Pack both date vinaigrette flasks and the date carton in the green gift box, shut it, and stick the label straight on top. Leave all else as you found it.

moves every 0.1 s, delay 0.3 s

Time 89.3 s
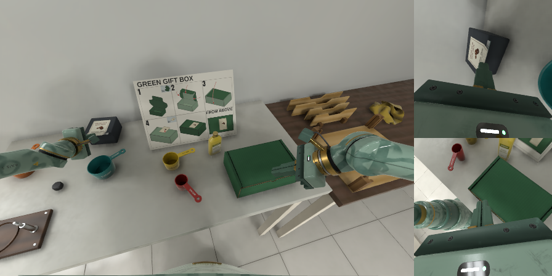C549 R552613316444579525537497593001e635549256 L380632370490553584506585447000e373557269 E500549

L501492496
L501477492
L503461484
L504450481
L511453481500502500500
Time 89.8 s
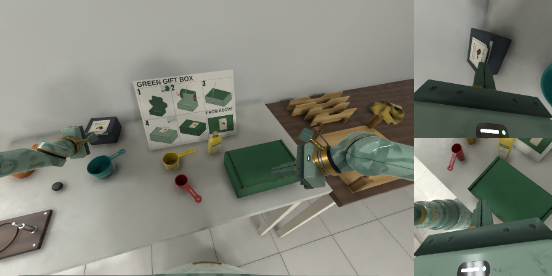C549 R552613315444579525537497593001e635549255 L381630369490554584506584447000e373556268 E500549

L521461485500504500500
L536471490501506499500
L549479492502508499500e500493501
L556484493502509500500
L557485494502510500500
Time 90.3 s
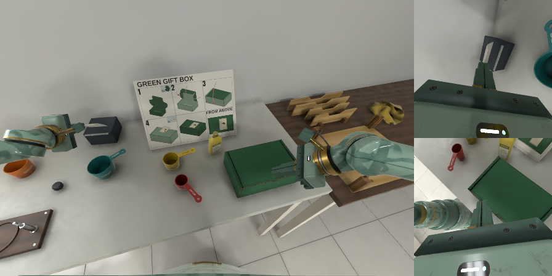C549 R552613316444579525537497593001e635549256 L387608361493554584504584446000e366544257 E500549

L557486493502510499500
L557486493503509499500
L556486492503509500500
L557486492502509500500
L557485492502509500500e511498524
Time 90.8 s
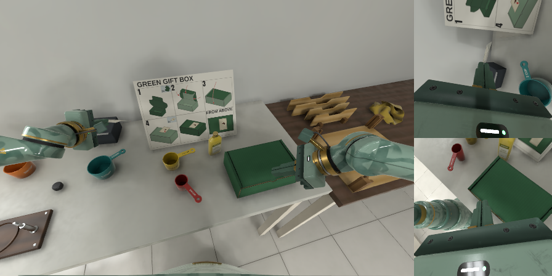C549 R552613316444579525537497593001e635549256 L413601358506551586497586449000e367542260 E500549

L557486491502510499500e515497527
L556486491503510499500e517497528
L556486491502509499500e519500529
L556485490502509500500e522500530
L552487490502509500500e523500528
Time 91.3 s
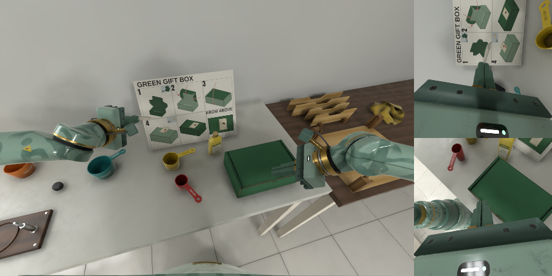C549 R552613316444579525537497593001e635549256 L443593353520547586489588454000e373543272 E500549

L533491494
L512497497501502499500
L501499499
hold
hold
